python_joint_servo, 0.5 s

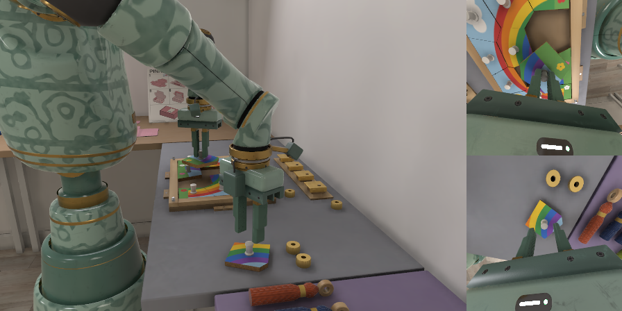R joints 81 69 -112 106 92 -68 31, 374 -382 57, -1 0 -100, 50 -87 -1, 36. L joints 79 15 -108 111 93 -90 13, 318 18 84, -1 0 -100, -91 41 1, 14. Torso joints 372. Base. Camera 266 -912 357, 15 95 -29, 99 -16 -1
right.servo_j([1.411, 1.209, -1.958, 1.853, 1.610, -1.193, 0.547])
right.gripper.move(0.036)
left.servo_j([1.377, 0.260, -1.888, 1.929, 1.631, -1.565, 0.232])
left.gripper.move(0.014)
torso.move(0.372)
base.move(0.000, 0.000, 0.000)

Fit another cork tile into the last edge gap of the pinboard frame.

right.servo_j([1.410, 1.204, -1.960, 1.851, 1.606, -1.195, 0.553])
left.servo_j([1.315, 0.076, -1.889, 1.794, 1.623, -1.582, -0.287])
left.gripper.move(0.000)
